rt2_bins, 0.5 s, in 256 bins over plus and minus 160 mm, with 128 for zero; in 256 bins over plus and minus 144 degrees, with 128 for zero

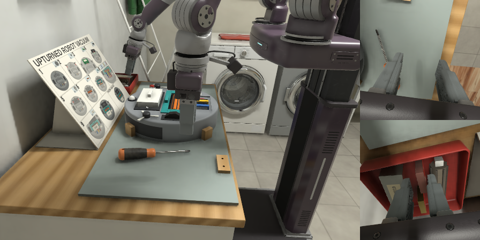R 657 -220 88, 27 -1 -96, 5 100 0, 25. L 382 432 172, 1 0 -100, 10 99 0, 52. Base. Camera 389 937 436, 2 -89 -46, -100 -4 3

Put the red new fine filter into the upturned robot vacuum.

0 52 167 146 131 134 115 160 128 128 128 128 128 128 115 128 128 128
